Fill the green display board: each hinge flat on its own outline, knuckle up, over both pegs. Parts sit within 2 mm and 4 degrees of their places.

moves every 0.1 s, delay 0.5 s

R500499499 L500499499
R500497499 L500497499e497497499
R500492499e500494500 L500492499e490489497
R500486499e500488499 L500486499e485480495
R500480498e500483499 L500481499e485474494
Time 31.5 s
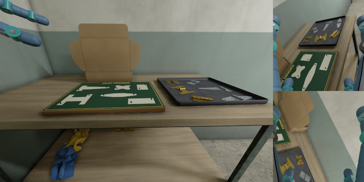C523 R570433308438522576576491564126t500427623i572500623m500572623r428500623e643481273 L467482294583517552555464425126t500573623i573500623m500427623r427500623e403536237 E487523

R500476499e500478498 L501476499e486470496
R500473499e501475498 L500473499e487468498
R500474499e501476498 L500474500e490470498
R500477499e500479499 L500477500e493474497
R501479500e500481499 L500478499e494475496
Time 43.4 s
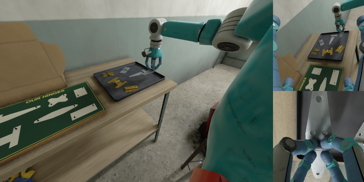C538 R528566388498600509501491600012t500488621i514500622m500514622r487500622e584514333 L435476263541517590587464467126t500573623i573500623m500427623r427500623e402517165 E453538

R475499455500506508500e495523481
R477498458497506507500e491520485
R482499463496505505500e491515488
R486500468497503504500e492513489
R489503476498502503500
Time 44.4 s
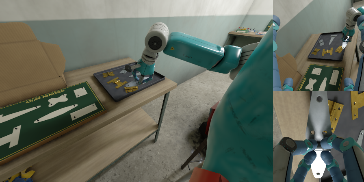C538 R509566351478592532525474593012t500488621i513500622m500514622r487500622e588531315 L435476263541517590587464467126t500573623i573500623m500427623r427500623e402517165 E453538

hold
hold
R500499500500501500500 B500500503
B500500513
B500500529
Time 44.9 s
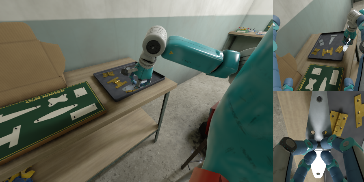C538 R507567348478592531526475593012t500488621i513500622m500514622r487500622e588532314 L435476263541517590587464467126t500573623i573500623m500427623r427500623e402517165 E453538

R500498499 B499500545
L500499498 B499502556
R499498500500499500500 B499503565
B499504572
B499505575
R500499499 B499507573
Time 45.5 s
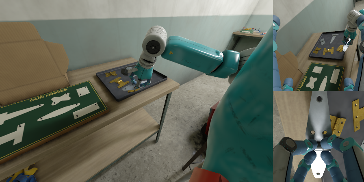C538 R507567348478592531526475593012t500488621i513500622m500514622r487500622e587532314 L435476263541517590587464467126t500573623i573500623m500427623r427500623e402517165 E453538

L499499500 B499509567
B499511562
B500513552
B501514540
B502516524
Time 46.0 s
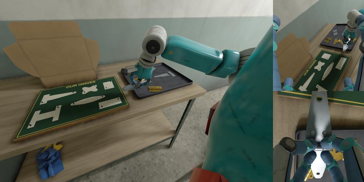C538 R507567348478592531526475593012t500488621i513500622m500514622r487500622e585532316 L435476262541517590587464467126t500573623i573500623m500427623r427500623e403517162 E453538

R501499500 B504516508
R503498500 L502499501 B513517495
B527517483
R499499501500501500500 B540516466
B550514455
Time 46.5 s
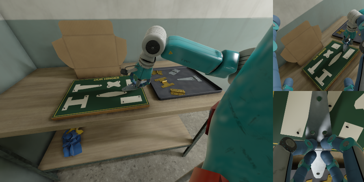C538 R506567348478593531526475593012t500488621i513500622m500514622r487500622e587532314 L435476262541517590587464467126t500573623i573500623m500427623r427500623e402517164 E453538

B556512449
R501499499 B559510446
L501498499 B557508448
B552507450
B542506454
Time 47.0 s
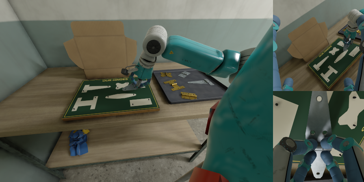C538 R507567348478592531526475593012t500488621i513500622m500514622r487500622e586532316 L435476263540517590587464468126t500573623i573500623m500427623r427500623e399517168 E453538

R503497498500500500500 B529505460
B514504468
R503497498 L505497496
L503498497
hold
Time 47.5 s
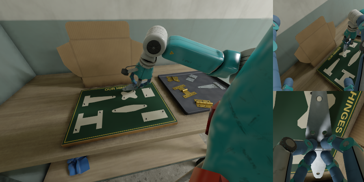C538 R507567348478593531526475593012t500488621i513500622m500514622r487500622e588532314 L435476263541517590587464468126t500573623i573500623m500427623r427500623e401517166 E453538

hold
hold
R501498499
hold
hold
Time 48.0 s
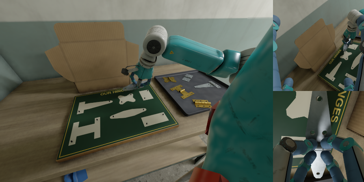C538 R507567348478593531526475593012t500488621i513500622m500514622r487500622e587532314 L435476263541517590587464467126t500573623i573500623m500427623r427500623e402517165 E453538

hold
R495493496499501499500 B500500500
R488488492498502498500e485497512
R480483487497503498500e478491522
R477482482496504497500e475487525
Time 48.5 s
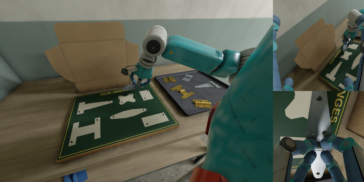C538 R507567348478593531526475593012t500488621i513500622m500514622r487500622e588532314 L435476263541517590587464467126t500573623i573500623m500427623r427500623e402517165 E453538

R478487470496506500500e478489519
R481493459498507504500e484492513
R491499452496507504500e492494509
R500504453493507502500e496493508
R504513464489506497500e494492509
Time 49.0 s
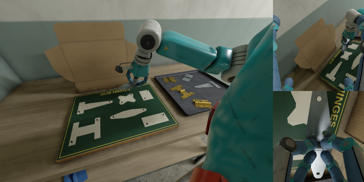C538 R501562344481594528529478593012t500488621i513500622m500514622r487500622e579529322 L435476263541517590587464467126t500573623i573500623m500427623r427500623e402517165 E453538

R504521478487504492500e490497505
R502524490486503489500
R501522495487503488500
R500518498491502491500
R500513499495501495500
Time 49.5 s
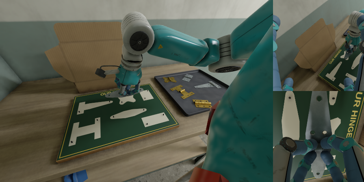C538 R495562322482596522541487590012t500488621i513500622m500514622r487500622e573525327 L435476263541517590587464467126t500573623i573500623m500427623r427500623e402517165 E453538

R501507499498500497500
R501501499499500499500
hold
hold
R502504502501501501500
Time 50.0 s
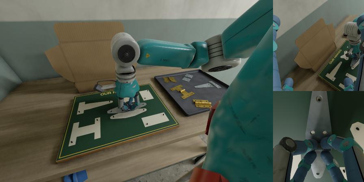C538 R496574317500600502545498589012t500488621i513500622m500514622r487500622e567526327 L435476263541517590587464467126t500573623i573500623m500427623r427500623e402517165 E453538

R504509503
R503508502
R501505500
R500504499
R500504499
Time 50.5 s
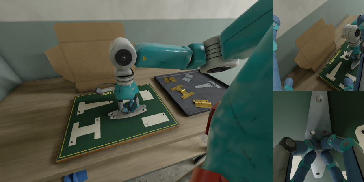C538 R496576317501600500545499589012t500488621i513500622m500514622r487500622e567527326 L435476263541517590587464467126t500573623i573500623m500427623r427500623e402517165 E453538

R501504500
R501503500
hold
hold
R500500500
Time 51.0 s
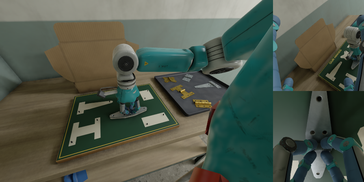C538 R497580318501600501546499589012t500488621i513500622m500514622r487500622e568527326 L435476263541517590587464467126t500573623i573500623m500427623r427500623e402517165 E453538

Rt500514491i476500484m500476484r523500484
Rt500502498i492500495m500492495r507500495
Rt500493502i505500501m500505501r495500501
Rt500491502i507500501m500507501r493500501
Rt500490503i508500502m500508502r492500503
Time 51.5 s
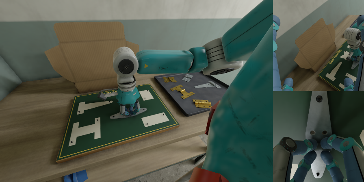C538 R497582318501600501546499589012t500488621i513500622m500514622r487500622e568528325 L435476263541517590587464467126t500573623i573500623m500427623r427500623e402517165 E453538

R501498499t500492502i508500502m500508502r492500502
R501491499t500493501i506500501m500506501r494500501
R501484500501501502500t500496500i504500500m500504500r496500500
R502477503505504506500
R504474505508506511500t500501500e519497499
